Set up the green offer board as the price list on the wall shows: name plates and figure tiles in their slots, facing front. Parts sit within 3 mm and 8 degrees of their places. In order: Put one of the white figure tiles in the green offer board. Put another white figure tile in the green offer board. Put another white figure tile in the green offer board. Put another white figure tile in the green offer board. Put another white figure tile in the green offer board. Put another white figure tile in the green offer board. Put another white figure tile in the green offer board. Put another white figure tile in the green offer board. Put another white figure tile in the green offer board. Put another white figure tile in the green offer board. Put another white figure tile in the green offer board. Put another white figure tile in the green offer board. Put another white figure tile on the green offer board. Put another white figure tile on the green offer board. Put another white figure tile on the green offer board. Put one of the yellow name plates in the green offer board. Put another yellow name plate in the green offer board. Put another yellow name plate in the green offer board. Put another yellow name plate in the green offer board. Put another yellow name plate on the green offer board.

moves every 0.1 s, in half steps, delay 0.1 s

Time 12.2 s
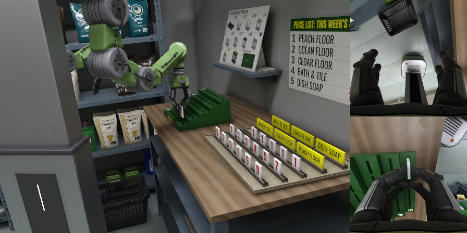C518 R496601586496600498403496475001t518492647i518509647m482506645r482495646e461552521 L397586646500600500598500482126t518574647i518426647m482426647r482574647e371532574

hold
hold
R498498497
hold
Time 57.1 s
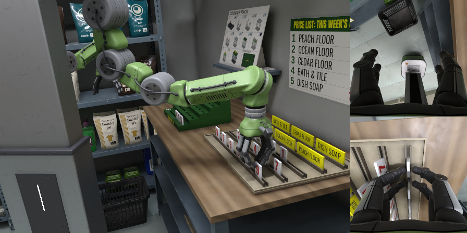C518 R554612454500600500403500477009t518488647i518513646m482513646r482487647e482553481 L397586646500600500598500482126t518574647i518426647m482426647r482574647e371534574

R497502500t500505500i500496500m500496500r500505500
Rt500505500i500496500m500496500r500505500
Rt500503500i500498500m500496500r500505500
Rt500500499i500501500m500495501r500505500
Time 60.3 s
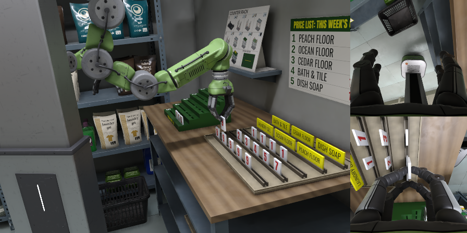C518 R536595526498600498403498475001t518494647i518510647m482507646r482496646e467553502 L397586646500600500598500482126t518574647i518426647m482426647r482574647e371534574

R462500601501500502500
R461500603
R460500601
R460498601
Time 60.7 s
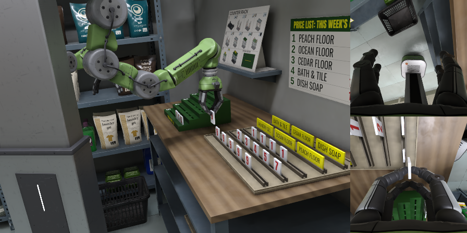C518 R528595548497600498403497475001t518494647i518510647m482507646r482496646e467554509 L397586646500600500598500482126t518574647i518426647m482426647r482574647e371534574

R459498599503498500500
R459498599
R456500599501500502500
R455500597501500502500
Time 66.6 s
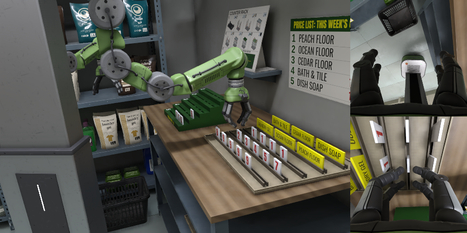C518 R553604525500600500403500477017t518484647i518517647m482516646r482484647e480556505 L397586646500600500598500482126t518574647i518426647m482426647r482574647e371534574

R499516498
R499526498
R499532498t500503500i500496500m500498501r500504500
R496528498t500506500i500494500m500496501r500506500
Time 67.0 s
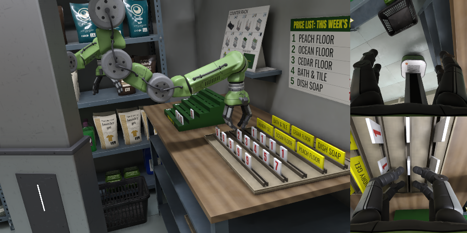C518 R554610525500600500403500477016t518484647i518516647m482516646r482484647e480557505 L397586646500600500598500482126t518574647i518426647m482426647r482574647e371534574

R499516498
R499506498t500506500i500494500m500494500r500506500
Rt500506500i500494500m500494500r500506500
Rt500506500i500494500m500494500r500506500
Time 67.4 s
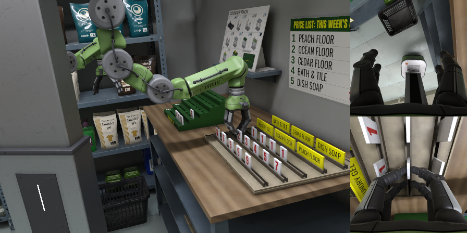C518 R554612525500600500403500477004t518491647i518510648m482510647r482491647e480558505 L397586646500600500598500482126t518574647i518426647m482426647r482574647e371534574

Rt500500499i500499499m500494499
Rt500504497i500492496m500495497r500505497
Rt500508495i500486493m500490494r500510494
Rt500512495i500483492m500486493r500514492
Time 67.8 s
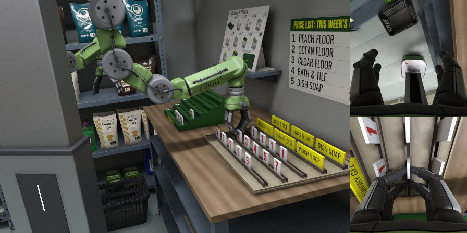C518 R554612525500600500403500477001t518492646i518509647m482506646r482495646e480558505 L397586646500600500598500482126t518574647i518426647m482426647r482574647e371534574

hold
R496488498m500487494
R496478498
R499466498
R499458498
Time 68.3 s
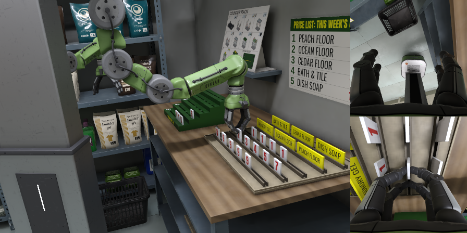C518 R554609525500600500403500477001t518492647i518509647m482506646r482495646e480557505 L397586646500600500598500482126t518574647i518426647m482426647r482574647e371534574

R497470500500502500500
hold
hold
hold
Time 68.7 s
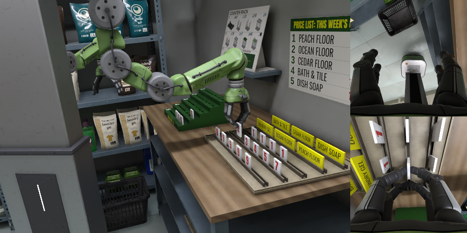C518 R554605525500600500402500478001t518492647i518509647m482506646r482495646e480556505 L397586646500600500598500482126t518574647i518426647m482426647r482574647e371534574

R486488515
R474478536500498500500
R461468558
R451460572
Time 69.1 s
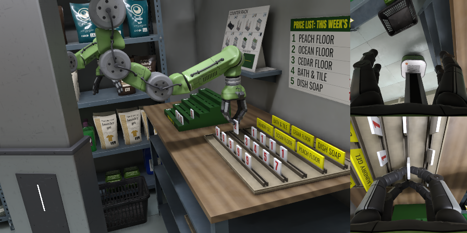C518 R549601533500600500403500477001t518492647i518509647m482506646r482495646e478556507 L397586646500600500598500482126t518574647i518426647m482426647r482574647e371534574

R449456579
R446456582
R446456582
R446456582501498502500
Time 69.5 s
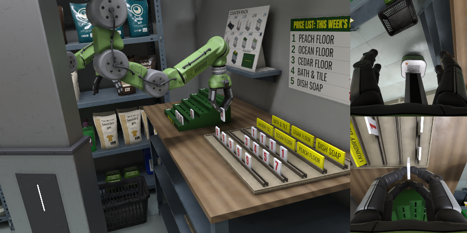C518 R538592550501600500403500477001t518492647i518509647m482506646r482495646e474553512 L397586646500600500598500482126t518574647i518426647m482426647r482574647e371534574

R447454583
R445454584
R445458584
R444462586500498500500
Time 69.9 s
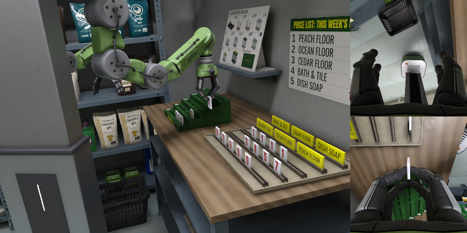C518 R527583569500600500403500476001t518492647i518509647m482506646r482495646e473547520 L397586646500600500598500482126t518574647i518426647m482426647r482574647e371534574

R442468587
R442480587
R444498586
R446518582501498502500
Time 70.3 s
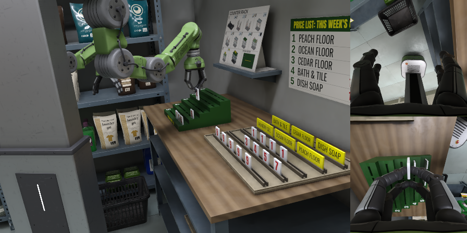C518 R514579588500600499403500475001t518492647i518509647m482506646r482495646e471544530 L397586646500600500598500482126t518574647i518426647m482426647r482574647e371534574

R455538565
R469550545
R482552523
R490544510
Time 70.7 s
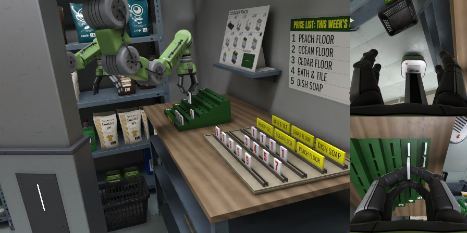C518 R508589599500600499403499475001t518492647i518509647m482506646r482495646e470550536 L397586646500600500598500482126t518574647i518426647m482426647r482574647e371534574

R492538503
R496534501500498500500
R497528500
R497522500
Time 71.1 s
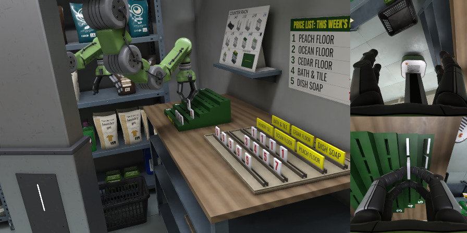C518 R507597600500600499404499474001t518492647i518509647m482506646r482495646e469553536 L397586646500600500598500482126t518574647i518426647m482426647r482574647e371534574

R497514500
R499506498502500499500
hold
hold
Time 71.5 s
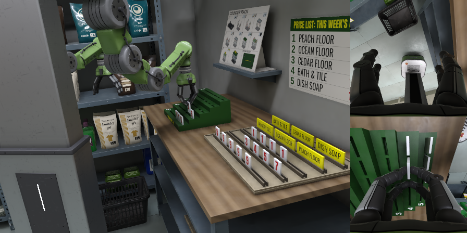C518 R507599600500600499403500474001t518492647i518509647m482506646r482495646e469555536 L397586646500600500598500482126t518574647i518426647m482426647r482574647e371534574

hold
R498500497
R497506500
R497508500502500499500
R497508500
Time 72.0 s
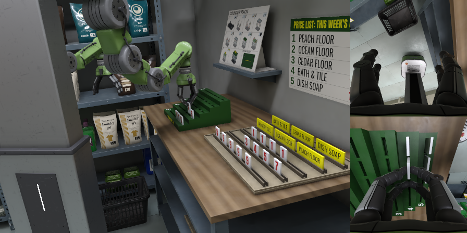C518 R507600600500600499403500474001t518492647i518509647m482506646r482495646e469555535 L397586646500600500598500482126t518574647i518426647m482426647r482574647e371534574

R499510498
R499510498
R499510498
R498510497
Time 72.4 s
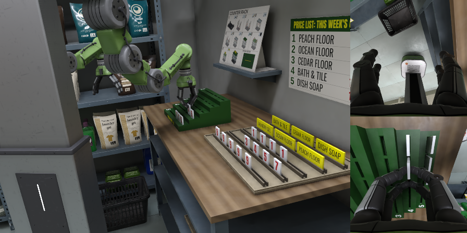C518 R507603601500600500403500474001t518492647i518509647m482506646r482495646e469556535 L397586646500600500598500482126t518574647i518426647m482426647r482574647e371534574

R498508497
R499508498
R499508498
R499508498
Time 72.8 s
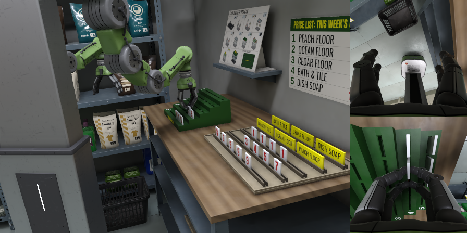C518 R507605600500600500403500474001t518492647i518509647m482506646r482495646e468557535 L397586646500600500598500482126t518574647i518426647m482426647r482574647e371534574

R499504498
hold
hold
Rt500506498i500492497m500493497r500507497
Rt500501500i500499500m500499500r500501500
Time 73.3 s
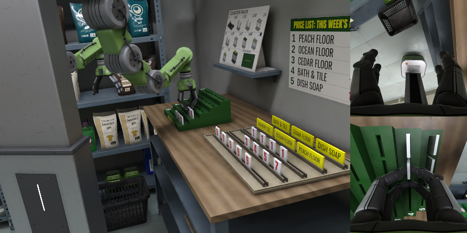C518 R507606601500600500403500474001t518492647i518509647m482506646r482495646e468557535 L397586646500600500598500482126t518574647i518426647m482426647r482574647e371534574

R498498497t500499500i500501500m500501500r500499500
R498496497t500498500i500501500m500502500r500498500
Rt500498499i500502499m500502499r500498499
R499492498t500497500i500502500m500503500r500497500
R499472498t500493499i500506499m500507500r500492500
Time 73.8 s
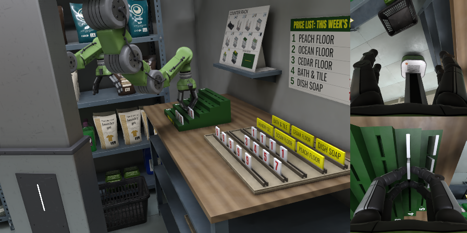C518 R507606600500600500403500474006t518490647i518511647m482509646r482492646e468557535 L397586646500600500598500482126t518574647i518426647m482426647r482574647e371534574

R501454492t500494500i500505500m500507501r500492501
R519456464
R537472431500502500500
R550488412r500498500
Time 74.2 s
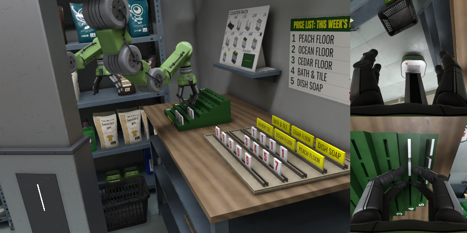C518 R510598596500600500403501474017t518484646i518516647m482515646r482485646e469556531 L397586646500600500598500482126t518574647i518426647m482426647r482574647e371534574

R555498406m500501500
R557502404
R554504404
R554504404
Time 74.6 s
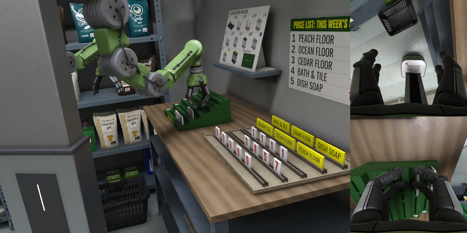C518 R522598576500600501403500475017t518483646i518516647m482516647r482484646e471558520 L397586646500600500598500482126t518574647i518426647m482426647r482574647e371534574

R554504404
R555502403497502500500
R555502406
R555502406
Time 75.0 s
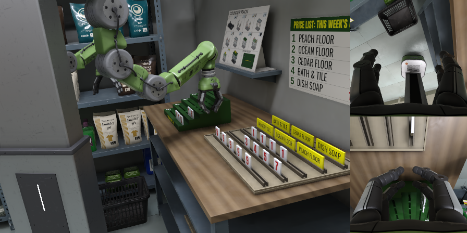C518 R534599555500600500403500475017t518483647i518516647m482516647r482483646e473558513 L397586646500600500598500482126t518574647i518426647m482426647r482574647e371534574

R554502404
R554502404
R555502406499502498500
R555502406
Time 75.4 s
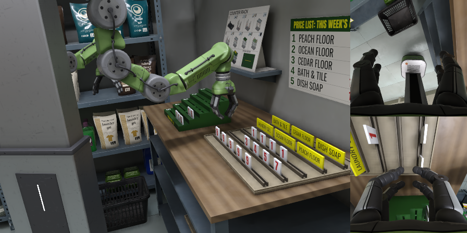C518 R546600535500600500403500476017t518483647i518516647m482516647r482483646e478557507 L397586646500600500598500482126t518574647i518426647m482426647r482574647e371534574

R554502404
R554502404
R554502404
R555500406
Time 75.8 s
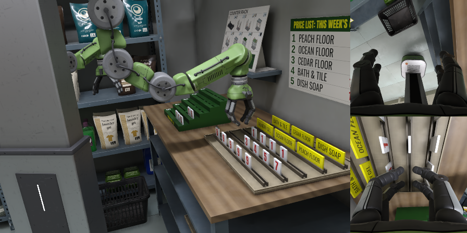C518 R559601515500600500403500476017t518483647i518516647m482516647r482483646e486555501 L397586646500600500598500482126t518574647i518426647m482426647r482574647e371534574

R554500404500502500500
R552502405
R553502407
R551500411
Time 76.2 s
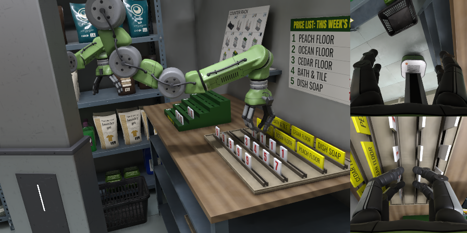C518 R571602494499600501403499477017t518483647i518516647m482516647r482483646e497550494 L397586646500600500598500482126t518574647i518426647m482426647r482574647e371534574

R548500416
R536506437
R521510460
R509508481
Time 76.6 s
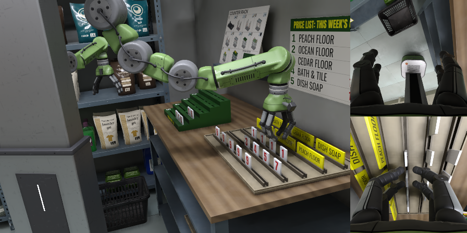C518 R580603479499600501403499477017t518483647i518516647m482516647r482483646e505544488 L397586646500600500598500482126t518574647i518426647m482426647r482574647e371534574

R501502494
hold
hold
hold
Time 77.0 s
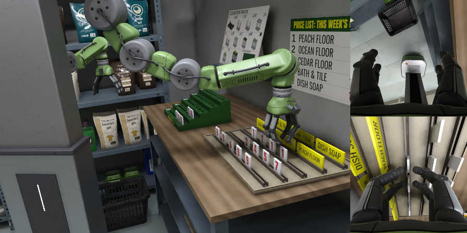C518 R581604478499600500403500477017t518483647i518516647m482516647r482483646e505544487 L397586646500600500598500482126t518574647i518426647m482426647r482574647e371534574

hold
R497508500500502497500
R497516500
R497526500
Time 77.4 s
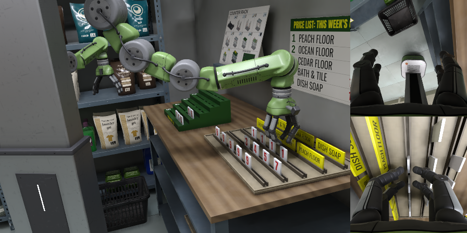C518 R581606478500600500402500478017t518483647i518516647m482516647r482483646e504545487 L397586646500600500598500482126t518574647i518426647m482426647r482574647e371534574

R497530500t500503500i500497500m500497500r500502500
R497528500t500505500i500495500m500495500r500505500
R499516498i500495500
R499506498t500505500i500495500m500495500r500505500
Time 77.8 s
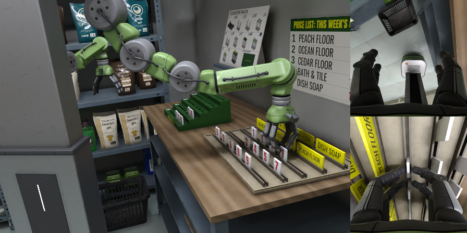C518 R581612478500600500402500478009t518487647i518513647m482513647r482487647e504546487 L397586646500600500598500482126t518574647i518426647m482426647r482574647e371534574

Rt500505500i500495500m500495500r500505500
R497498500t500505500i500495500m500495500r500505500
Rt500501500i500499500m500495500r500505500
Rt500499500m500495500r500505500
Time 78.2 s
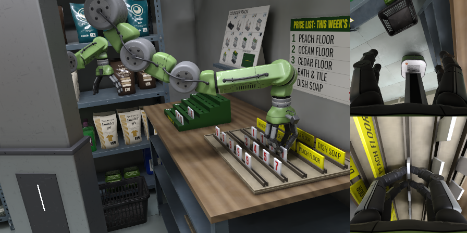C518 R581612478501600500402501478003t518491647i518510648m482507647r482492647e504546487 L397586646500600500598500482126t518574647i518426647m482426647r482574647e371534574

Rt500504498i500494497m500496498r500503498
Rt500509496i500488495m500491495r500508495
R498496497t500512494i500483492m500486492r500514492
R498488497t500511495
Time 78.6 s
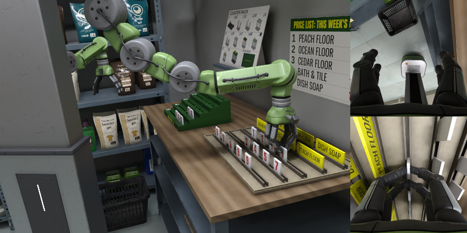C518 R581612478501600500402501478001t518492646i518509647m482505646r482494645e504546487 L397586646500600500598500482126t518574647i518426647m482426647r482574647e371534574

R496480498r500513494
R497466500
R497458500i500484493
R497470500
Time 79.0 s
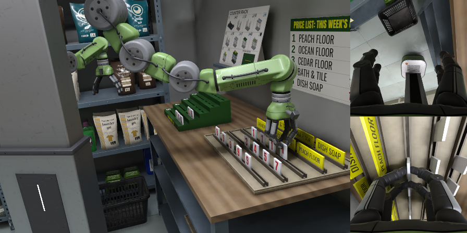C518 R581606478501600500402501478001t518492646i518509647m482505646r482494645e504545487 L397586646500600500598500482126t518574647i518426647m482426647r482574647e371534574

hold
hold
hold
R497474502
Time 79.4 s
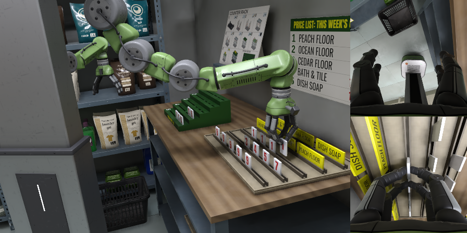C518 R581605478501600500402501478001t518492646i518509647m482505646r482494645e504545487 L397586646500600500598500482126t518574647i518426647m482426647r482574647e371534574

R493448510
R484432529
R473430552
R465440575500498503500
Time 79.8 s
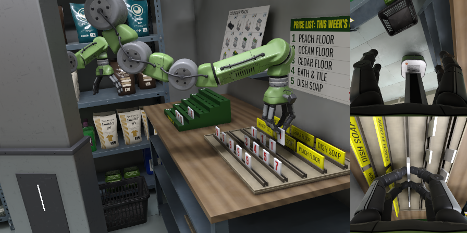C518 R579592484501600500402501478001t518492646i518509647m482505646r482494645e502544490 L397586646500600500598500482126t518574647i518426647m482426647r482574647e371534574

R459456589500498503500
R453470596
R452478597
R452484597
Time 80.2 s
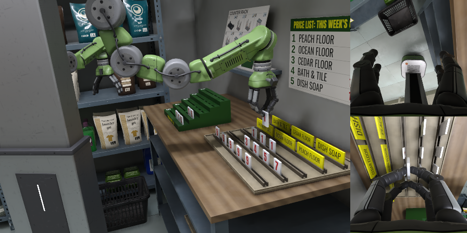C518 R569585504501600499403501477001t518492646i518509647m482505646r482494645e495545499 L397586646500600500598500482126t518574647i518426647m482426647r482574647e371534574

R450486598
R449488596
R448486595
R448486595
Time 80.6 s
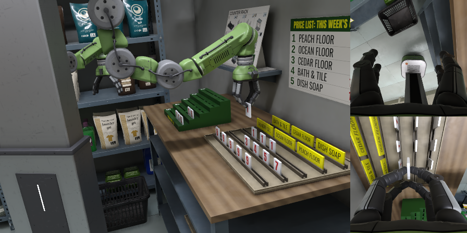C518 R559582525501600499403501477001t518492646i518509647m482505646r482494645e488546507 L397586646500600500598500482126t518574647i518426647m482426647r482574647e371534574

R446486596501498502500
R445486594
R444486593
R443486591
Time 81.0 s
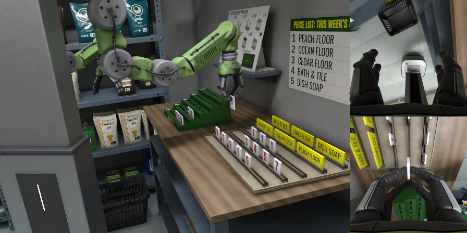C518 R548580546500600499403500476001t518492646i518509647m482505646r482494645e483545514 L397586646500600500598500482126t518574647i518426647m482426647r482574647e371534574

R443486591
R443486591
R443484591
R440486591501498502500
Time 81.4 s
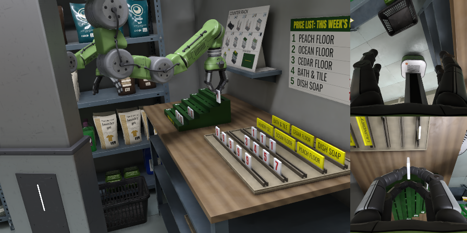C518 R536577566500600499403500476001t518492646i518509647m482505646r482494645e479542522 L397586646500600500598500482126t518574647i518426647m482426647r482574647e371534574

R439486589
R438486587
R438488587
R436494589501500502500
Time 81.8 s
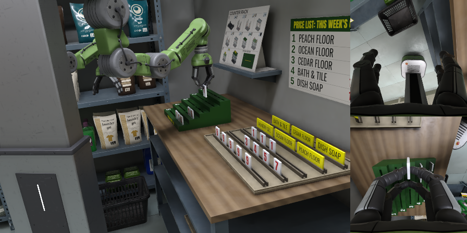C518 R523575586500600499403500476001t518492646i518509647m482505646r482494645e476540531 L397586646500600500598500482126t518574647i518426647m482426647r482574647e371534574

R435504587
R437520580
R441536575
R452550560
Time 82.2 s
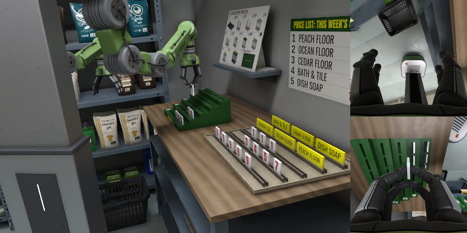C518 R510580604499600499403499476001t518492646i518509647m482505646r482494645e473542542 L397586646500600500598500482126t518574647i518426647m482426647r482574647e371534574

R467556539
R481552521
R488544511502498499500
R492538503
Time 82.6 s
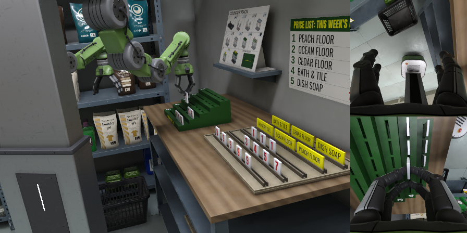C518 R505591611499600499403499475001t518492646i518509647m482505646r482494645e471548545 L397586646500600500598500482126t518574647i518426647m482426647r482574647e371534574

R496534501
R497530500501500502500
R497524500
R498514497
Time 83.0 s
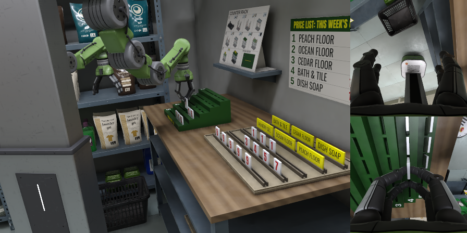C518 R504598611498600499403498475001t518492646i518509647m482505646r482494645e471550544 L397586646500600500598500482126t518574647i518426647m482426647r482574647e371534574

R498504497
hold
R498498497
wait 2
R499500498
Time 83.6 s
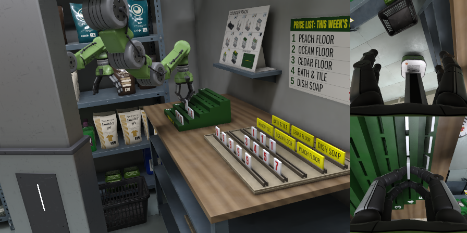C518 R504599611498600499403498475001t518492646i518509647m482505646r482494645e470551544 L397586646500600500598500482126t518574647i518426647m482426647r482574647e371534574

R499504498
R499508498500500497500
R496510498
R496510498
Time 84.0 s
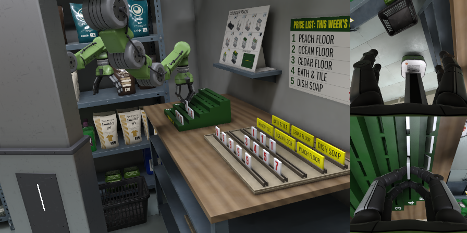C518 R504601611499600499403499475001t518492646i518509647m482505646r482494645e470551544 L397586646500600500598500482126t518574647i518426647m482426647r482574647e371534574

R499508498
R499508498
R498510497
R498510497
